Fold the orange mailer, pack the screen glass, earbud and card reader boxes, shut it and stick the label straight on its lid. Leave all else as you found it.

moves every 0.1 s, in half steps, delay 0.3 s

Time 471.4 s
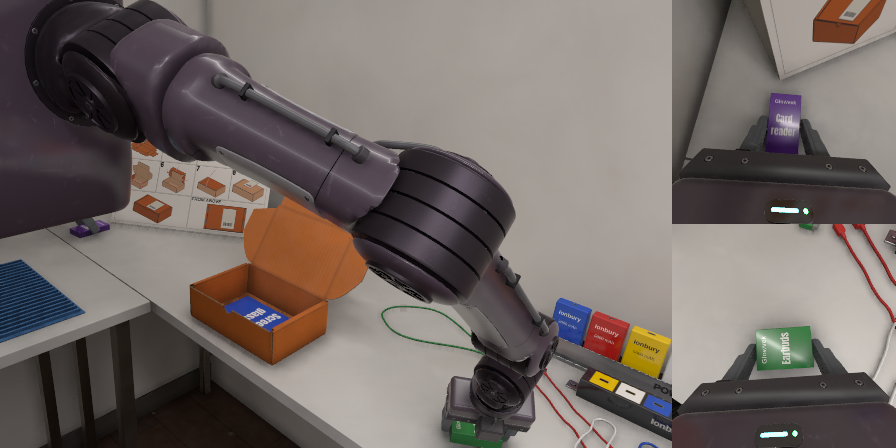C522 R569646414507587549599500485075e523535339 L356646577528587541582500443045e320528500

R500498498502500500497
L498498500500500500497
R498500498500500500497
L498500498
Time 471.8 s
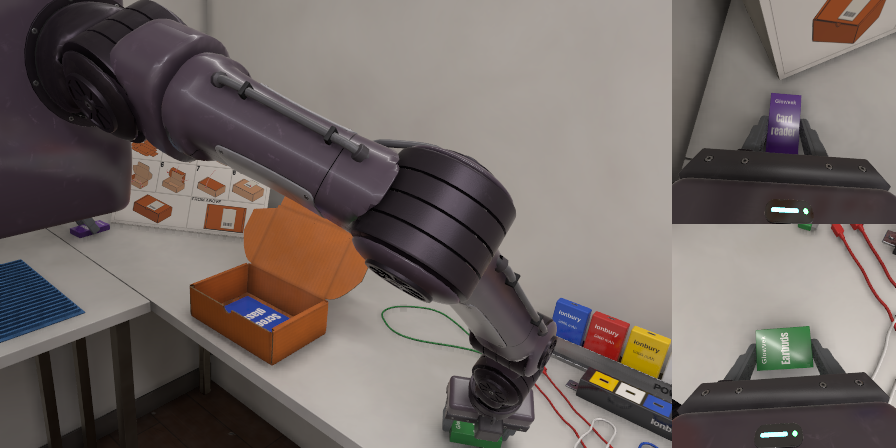C522 R569646414508587549599500484074e523535339 L356646577528587541582500443045e320528500

L500500498
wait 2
R500488500 L498488498
R498470500500498500500 L501472496500502500500
R493440503500490500500 L505440495502514500500
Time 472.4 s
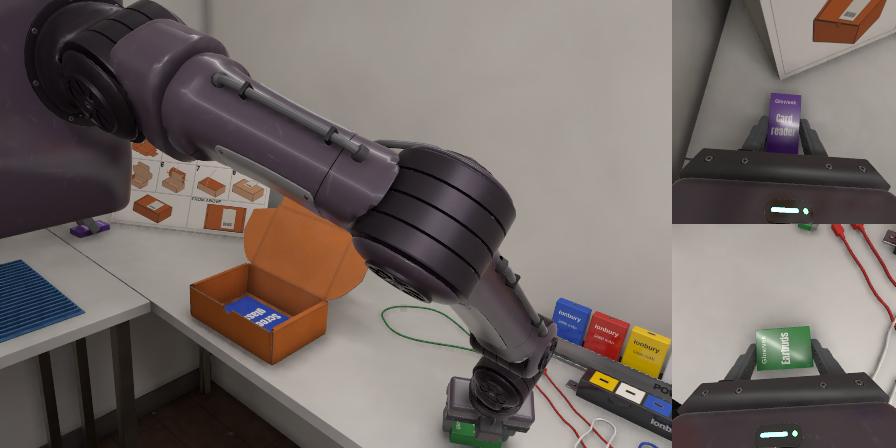C522 R569646414508587549599500485074e523535339 L356646577528587541582500443044e320528500

R484416509500480500500 L513418486500528500500
R462418523500474500500 L533420470500534500500
R441438538500472500500 L553440454500536500500
R427460552500472500500 L567462447500536500500
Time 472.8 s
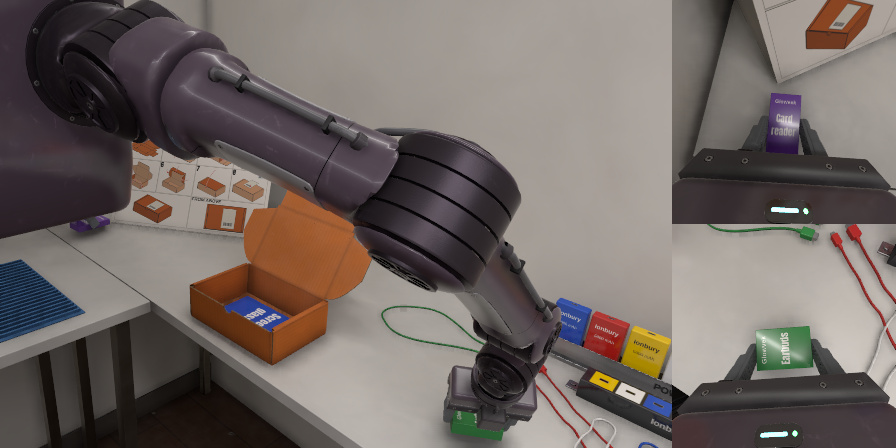C522 R568639415506587550599500488074e523531337 L357639576530587540579501439044e318523499

R422476557500474500500 L571480444498536498500
R418486558500474502500 L574490440498536498500
R418486558502472500500 L575492438500536500500
R416488556502472500500 L575492436500536500500
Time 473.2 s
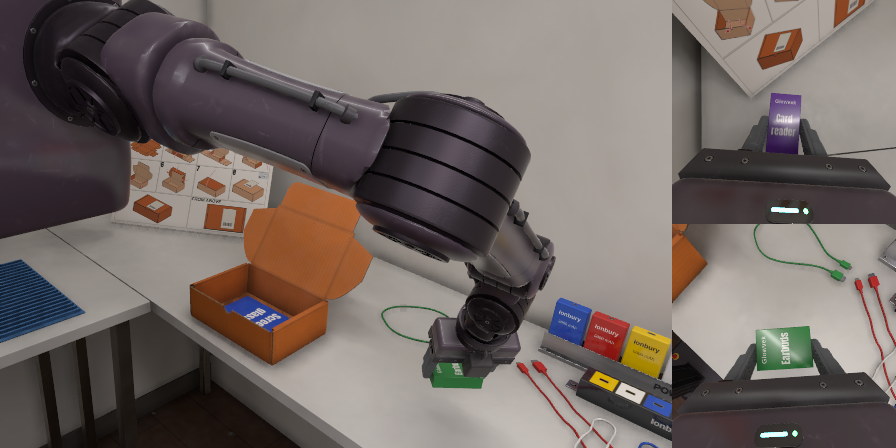C522 R554624425495587549599499511074e523526336 L369625566540587529557501418044e315513495

R416488556500472502500 L575490438500534500500
R418488556500472500500 L575492438500534500500
R418492556500474500500 L575492438500536500500
R418494558500474500500e513536554 L575492438500536500500
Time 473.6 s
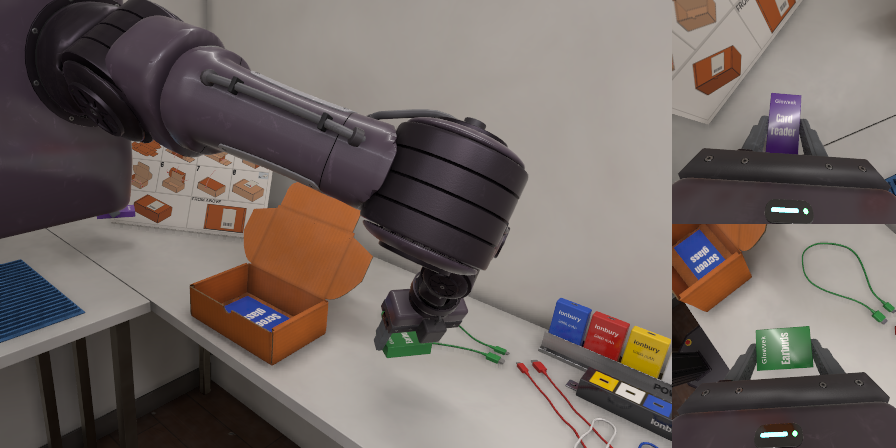C522 R536622438484587547595500532074e525532341 L386623552547587516532500405044e316514496

R418496558500472500500 L575492438498536500500
R418498556500472500500 L575492438500536500500
R418500556500474500500 L575492438500536500500
R419500554500474500500 L573490438500536500500
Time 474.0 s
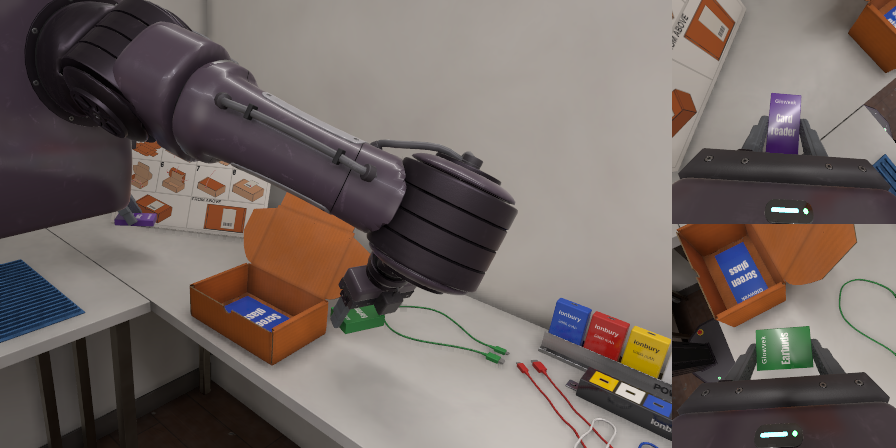C522 R520621450476587544587500548074e527538349 L401622540549587505509500400044e317518498

R419502554502474500500 L575490438500536500500
R418504556502474500500 L575492436498536500500
R426504551500476500500 L570492441498532500500
R455502529500486500500 L542494466500520500500
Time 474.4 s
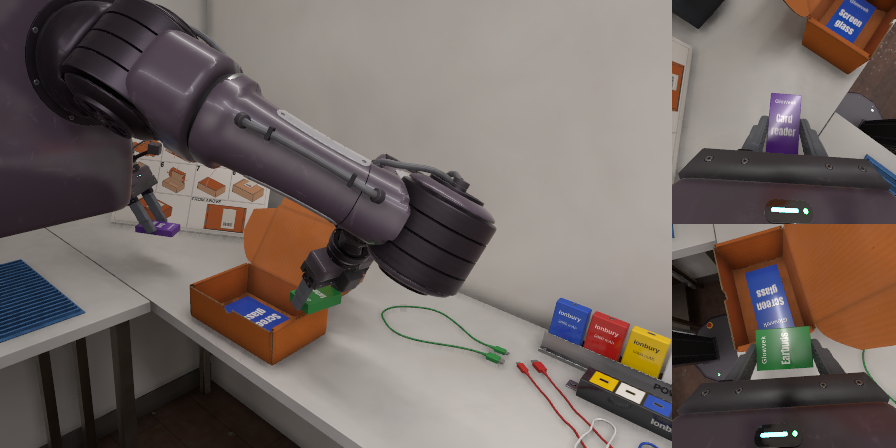C522 R502621463467587537575500566074e528547364 L417620527549587491481500402044e322528502

R485500505 Le514504509
hold
R501496496500500500500 L497496495
R500498498
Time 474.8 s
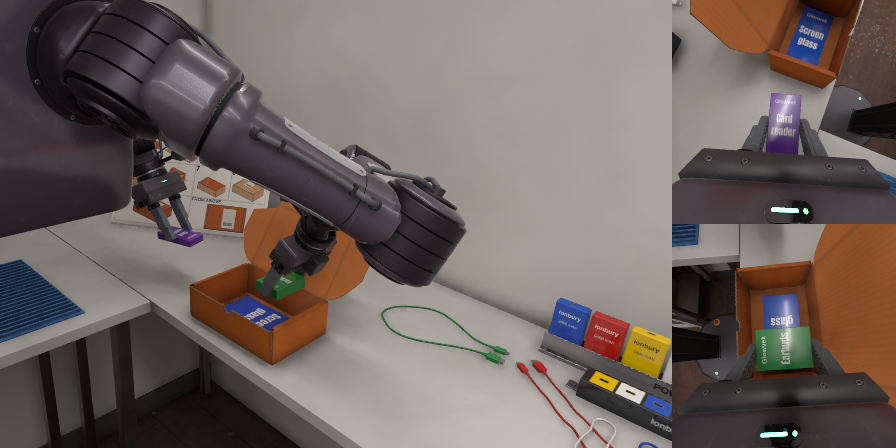C522 R487622474462587532563500577074e526553379 L431619516545587479459500409044e332538507

hold
hold
hold
R501530496
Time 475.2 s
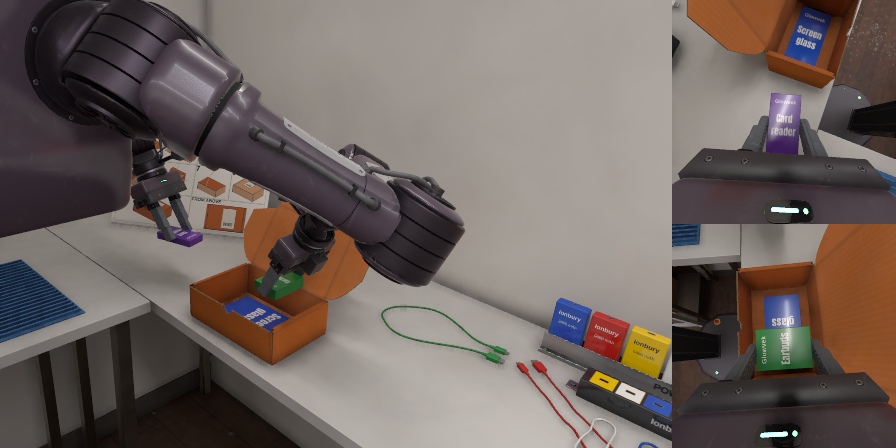C522 R487622474462587531563500577074e526553379 L431619515545587479459500409044e331537507

R499562494e493516505
R499574494
R501568496
R499552496
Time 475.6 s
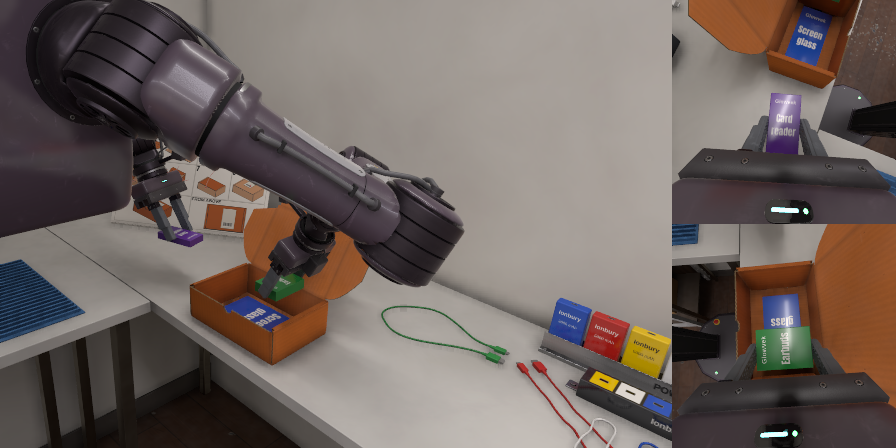C522 R487624474462587532563500577074e526554379 L431619516545587479459500409044e331537507

R499534496
R500518498502500500500
R498508498502500500510
R498504498
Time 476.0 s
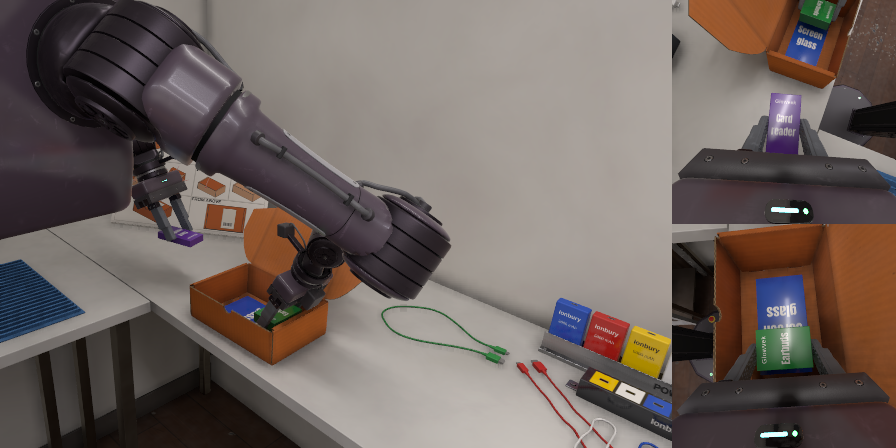C522 R487640473461587531563500578074e523558381 L431619516545587479459500409044e331538507

hold
R500498498
hold
hold
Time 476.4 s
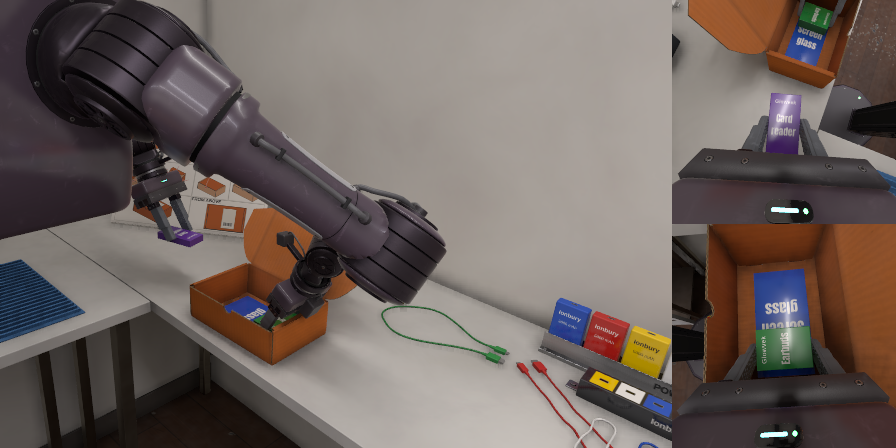C522 R487642473461586532563500578074e523559380 L431619516545587479459500409044e331538507

L501498496
R500490498 L506498493
R497452495 L532500474500506500500
R496412491500500502497 L559502455500512500500
R503396488496502509500 L571502448502514500500
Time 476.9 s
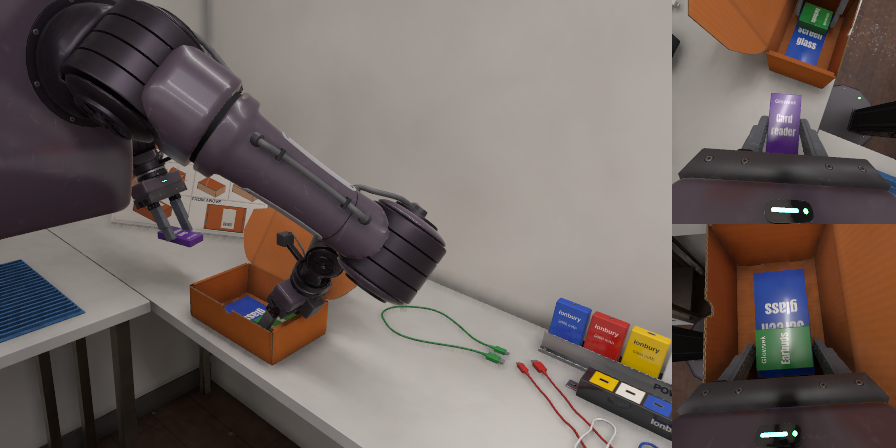C522 R487642473461586532563500577084e523559380 L431619515545587479459500409044e332538507

R512396490492502519500 L575502447502514500500
R536408495488502526500 L573502446500512500500
R562424499488502528500e520454523 L573502446500512500500
R577436502488504528497e524438532 L571504448500514500500
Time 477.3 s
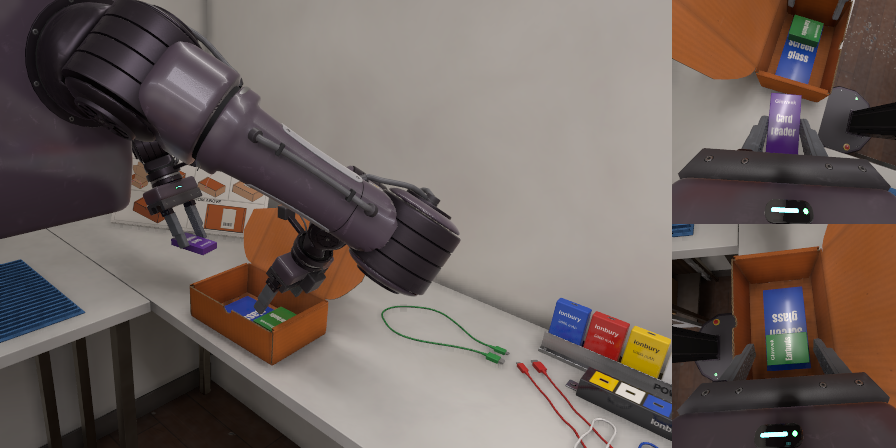C522 R487626472459586532564502577084e526554378 L442620508544587476452500412044e340545509

R585444502488504528500e521430543 L573504448500514500500
R587448504488504528497e514430560 L571504448500512500500
R582450507489504524500e504434577 L564502450502512500500
R559464511492502517497e494450576 L537500469
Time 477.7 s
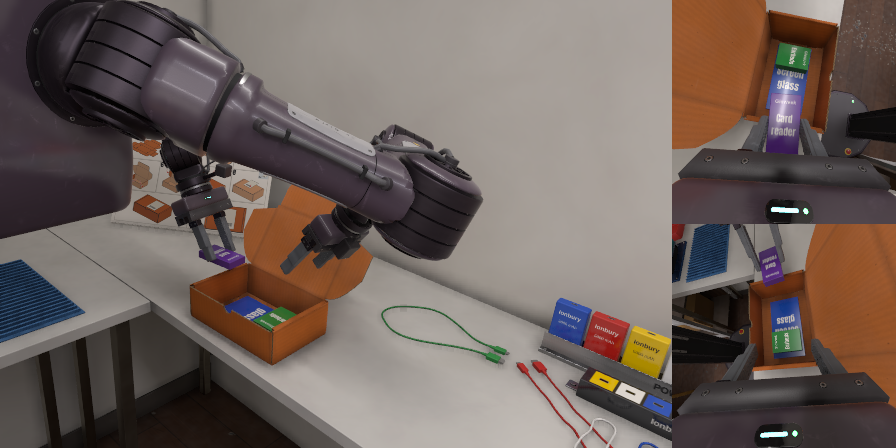C522 R502607472441577525563524574077e532540383 L460621494540587471442500418044e361555512

R532482513496502511500e489468569 L510500490500502498500
R517490514496502509497e483478570
R515492514496500507500e473478578
R517494516496500507497e462476590
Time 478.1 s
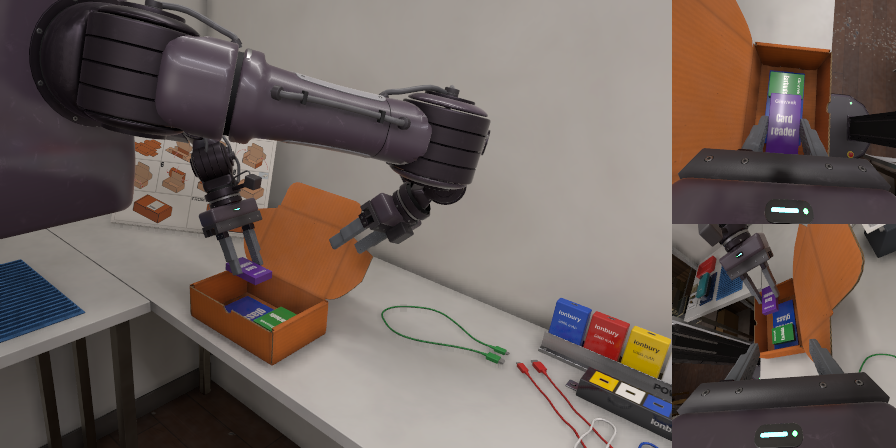C522 R518599474430568521559540570071e532528397 L472622486538587469437500422044e371557511

R519494516496502507500 L498498500
R523494525496504507497
R521500537496504509500
R515504544495502513497
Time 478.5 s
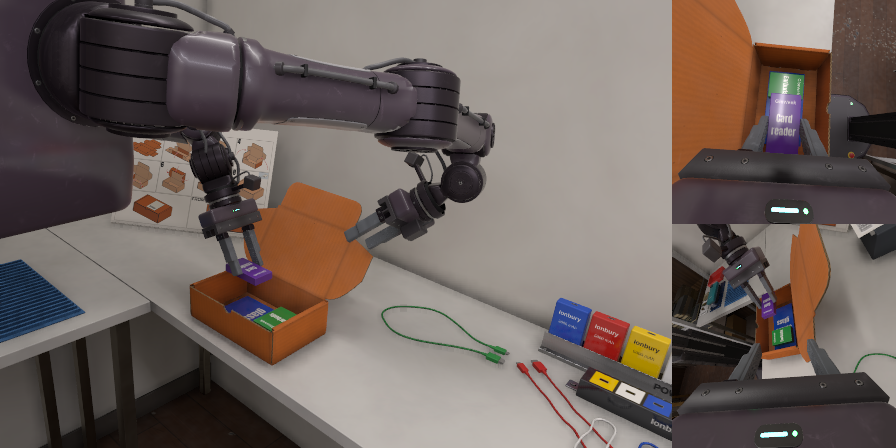C522 R522598477426564520557545569065e527524409 L471622486539587469437500423044e371557511

R509510543493502515500
R505508526494500511497
hold
R495502493500502500497
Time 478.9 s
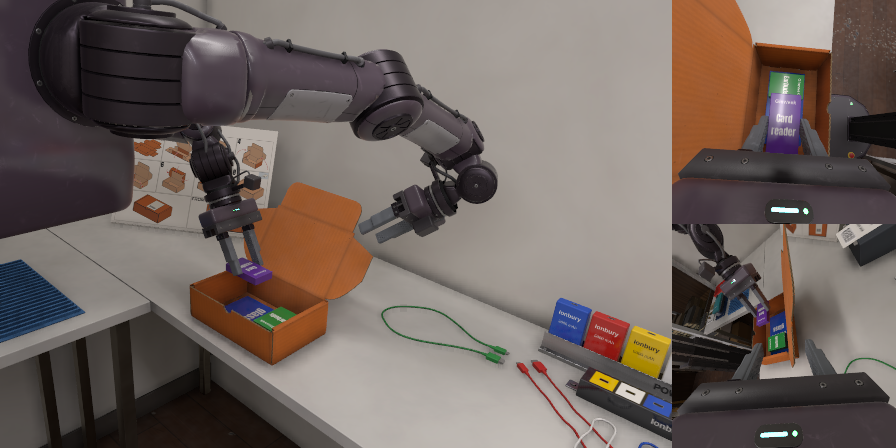C522 R528598487420557519554553566059e515531426 L471621486539587469437500423044e371557511

hold
R495498493500502500497
hold
R495498495500500500497
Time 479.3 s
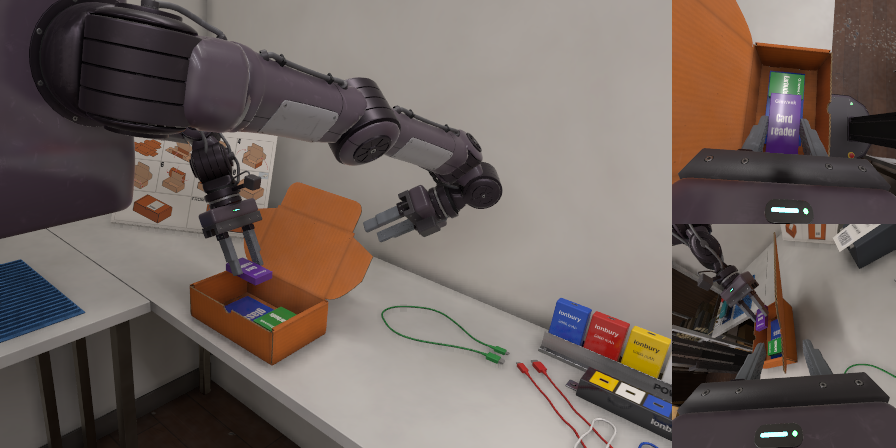C522 R529599490419555518552556565053e513534427 L471622486539587469437500423044e371557511

R495498495
R495498495500500500497
hold
R493496494500500500497
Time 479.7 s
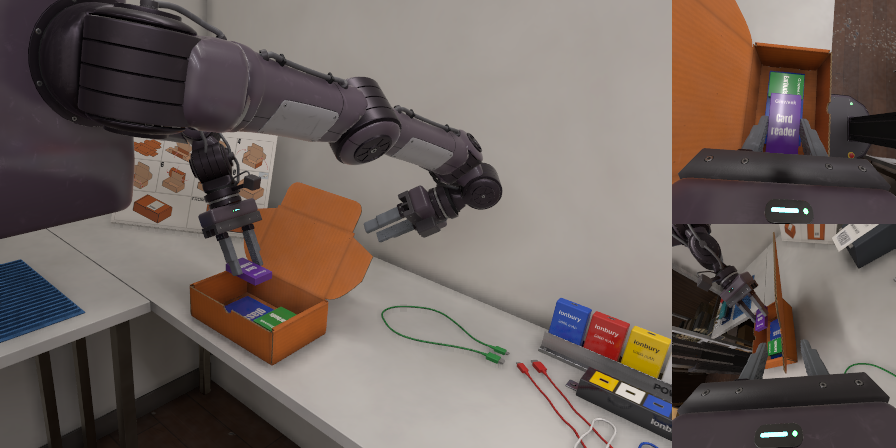C522 R529599490419555518552556564047e513534427 L471622486539587469437500423044e371557511

hold
R495498495500500500497
hold
R495496493500500500497 L498508500
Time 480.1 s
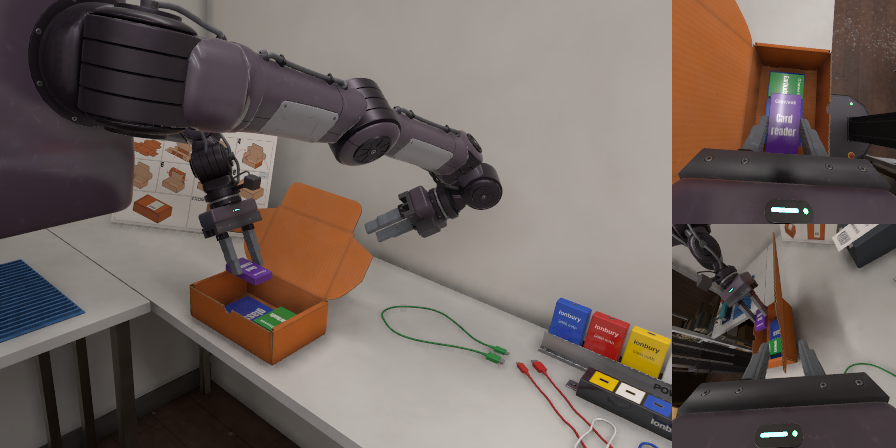C522 R529599490419555518552556564041e513534427 L471622486539587469437500423044e371557511

L498538500
L497564497
L497572497498500500500
L496566499
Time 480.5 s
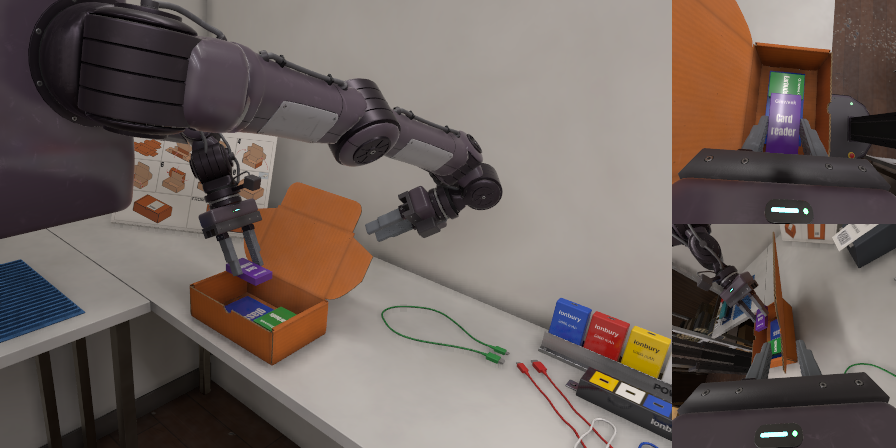C522 R529599490419555518552556564035e513534427 L471622486539587469437500422044e370558511

L498548500500500500500
L498528498
L498516500
L498508500500500500511
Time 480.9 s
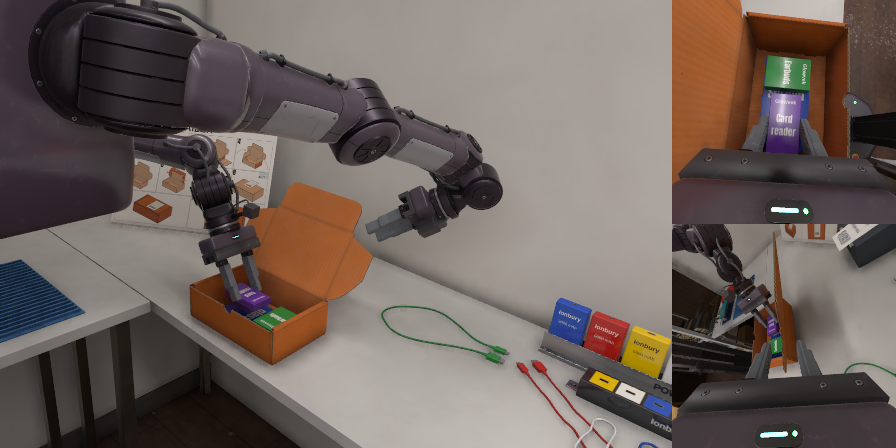C522 R529599490419555518552556564035e513534427 L471639486539586468437499423044e371563508

hold
hold
R495498497
hold
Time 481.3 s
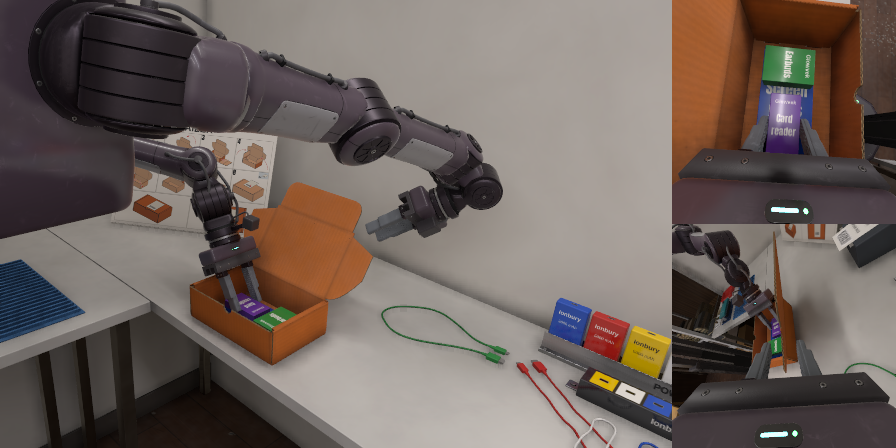C522 R529599490419555518552556564035e513534427 L471642486539586468437499423044e372564507

hold
hold
hold
hold
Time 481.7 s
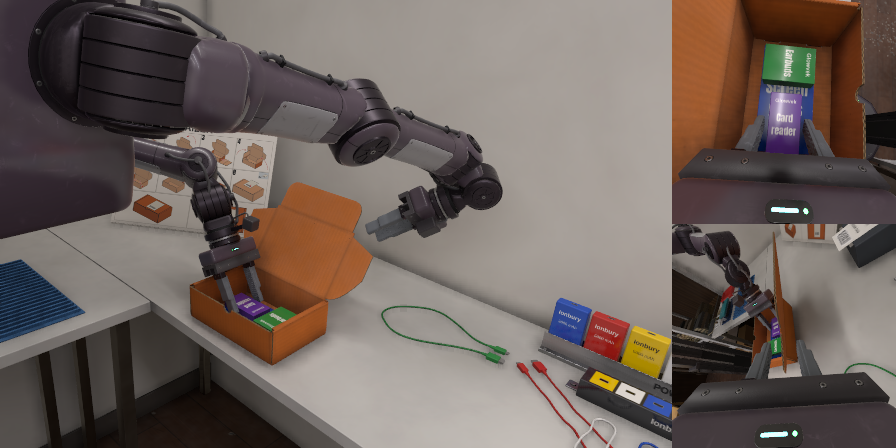C522 R529599490419555518552556564035e513534427 L471642487538586468437499423055e372564507

L497456495
L495414493500500500485e491470521
L490400498494496501500
L487406505485492501500
L477426532479490502500
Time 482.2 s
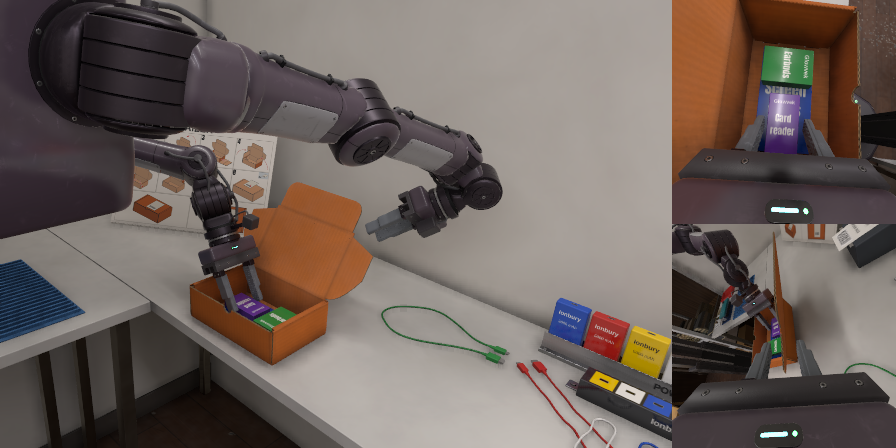C522 R529599490419555518552556564035e513534427 L471636486539586468437499423055e370561509

L469450561475490503500
L463476578475488503500
L462490582475488501500
L462494584475488501500e499470516
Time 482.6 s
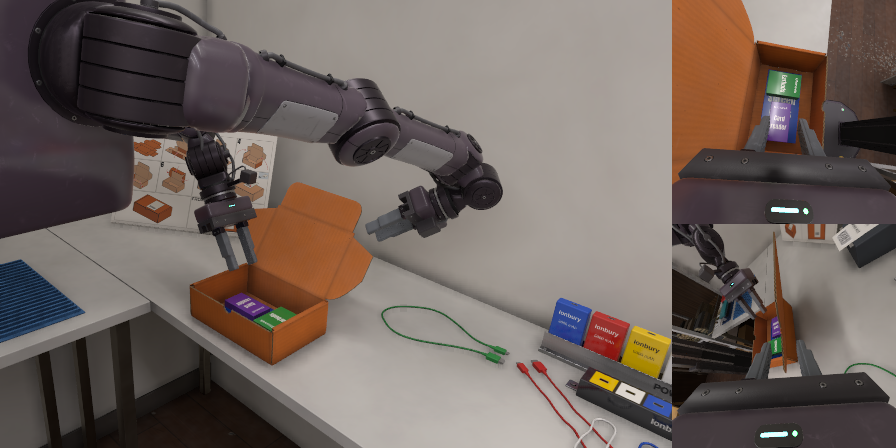C522 R529599490419555518552556564035e513534427 L468619489540583462441492420040e367556512

L462494584477488503500e509458522
L465494585477488503500e526454524
L470498582477488501500e544456524
L488502573479490502500e572462518
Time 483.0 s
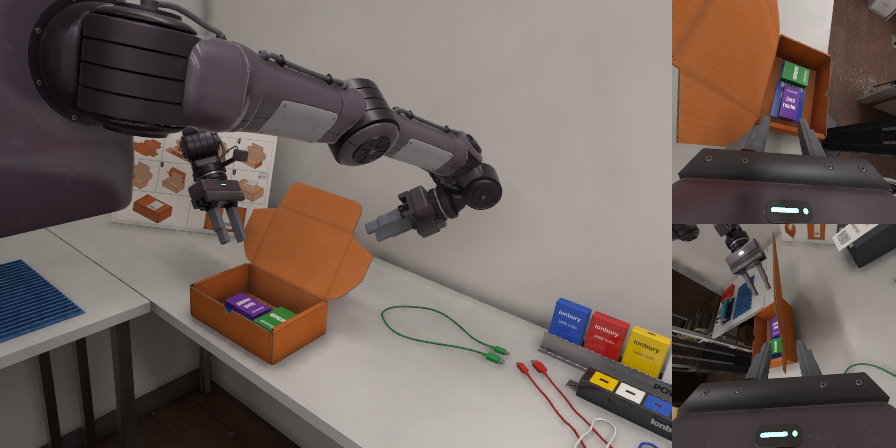C522 R529599490419555518552556564035e513534427 L460615507542575450449474418040e363550514

L505508560481490502500e599470513
L517510553483490503500e625474500
L530512543485490501500e638486485
L543510536488490499500e627504470
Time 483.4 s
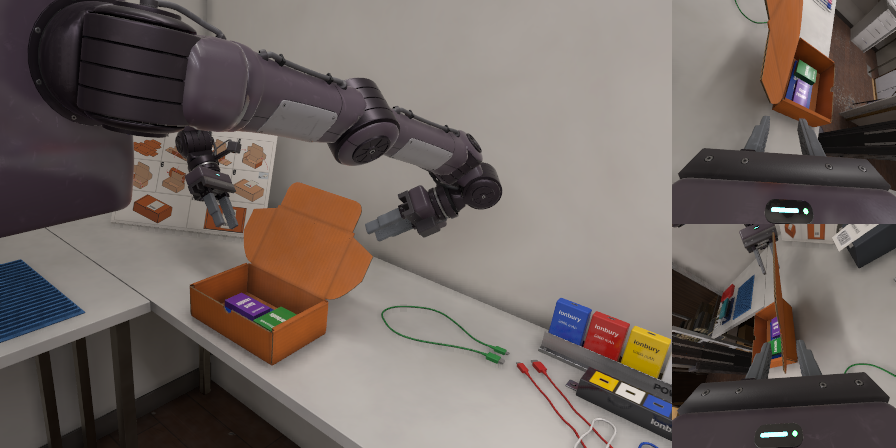C522 R529599490419555518552556564035e513534427 L454615526546566441456459420040e370541519

L545508528489492502500e599524460
L528504512491496502500e558528467
Le522518484
hold
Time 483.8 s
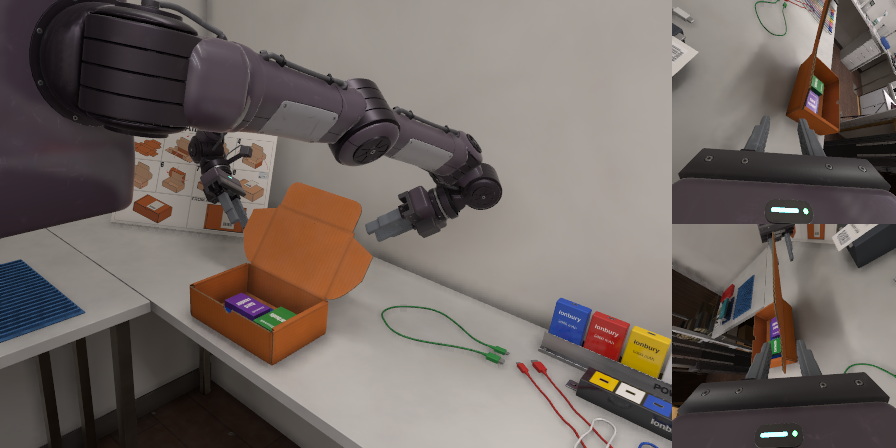C522 R529599490419555518552556564035e513534427 L461618537550559437463449423040e396538516

hold
hold
hold
hold
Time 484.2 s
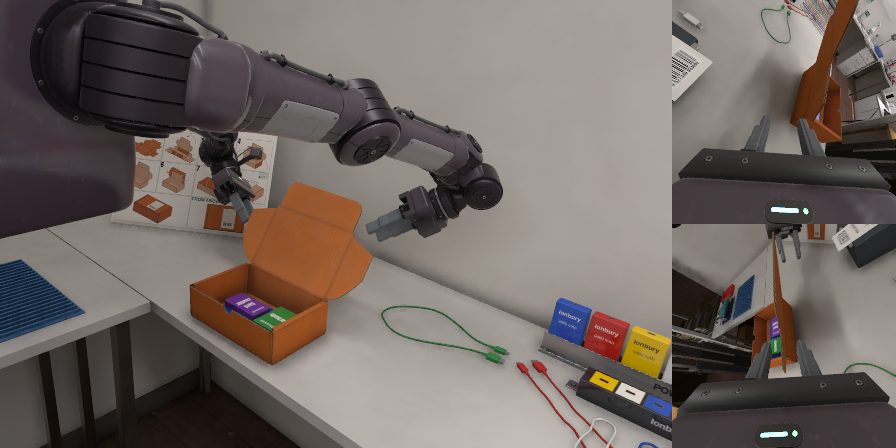C522 R529599490419555518552556564035e513534427 L465619540550557435464445424040e403541513

L496496489
R493496492
L496496491
hold
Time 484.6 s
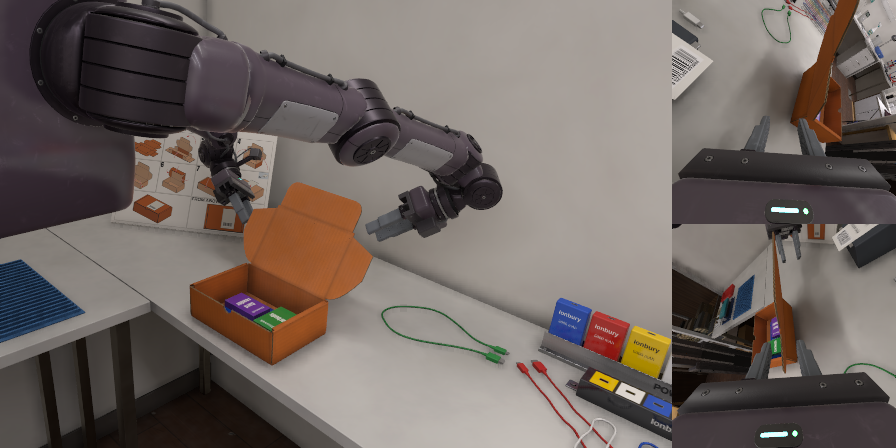C522 R529599490419555518552556564035e513534427 L465619540550557435465445424040e403541513

hold
R464514498502502500500e514482493
R434532502502502498490e522474484
R427534505e508494490 L497496493
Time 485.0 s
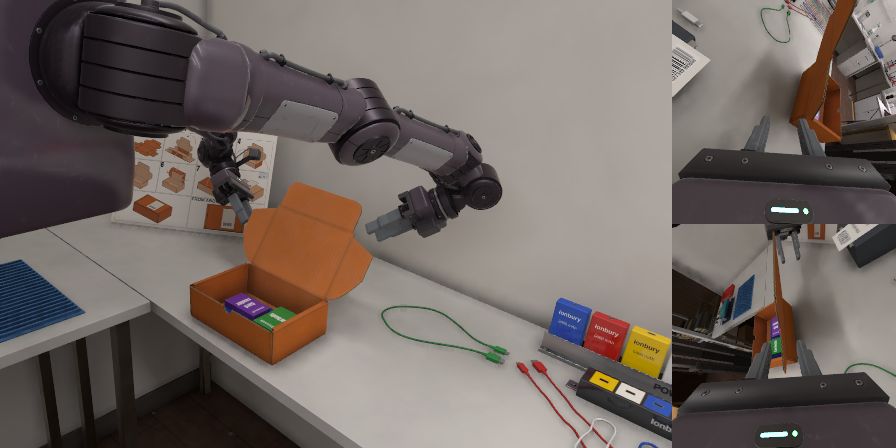C522 R529599490419555518552556564035e513534427 L465619539550557435465445424040e402540513

R438532505500500500480
R450528504 L504494491500502498500
R465522503500500500464 L509496486498504498500
R480512500 L512496482498504498500
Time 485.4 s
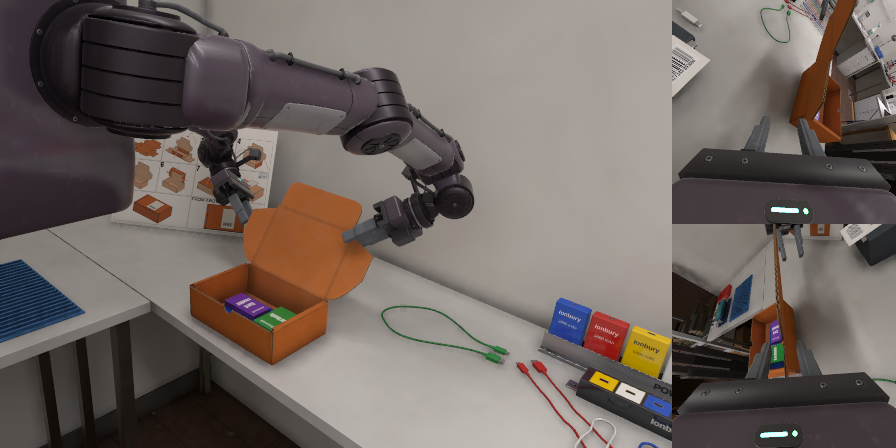C522 R517606492419555519553555565035e517530424 L465619539550557435465445424040e402541513

R490502498 L512496480498504498500
L514496481498504498500
L514496481498504498500
R497498495 L514496481499504496500
